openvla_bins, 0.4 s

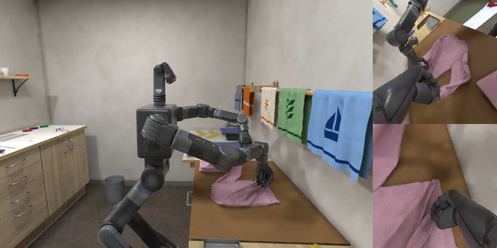R 405 337 1243, -25 97 -5, 72 22 65, 0, tips 16 45 121, 20 59 124, 4 59 124, -13 57 121, -27 59 110. L 362 188 1442, 2 97 23, 6 -23 97, 0, tips 14 -44 122, 21 -55 125, 4 -54 124, -12 -51 121, -27 -52 109. Base. Camera 1390, -1 -98 -18

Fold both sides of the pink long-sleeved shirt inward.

128 135 136 128 126 128 1 128 128 128 128 128 128 128 128 128 128 128 128 128 128 128 128 128 128 128 128 128 0 128 128 128 128 128 128 128 128 128 128 128 128 128 128 128 128 128 128
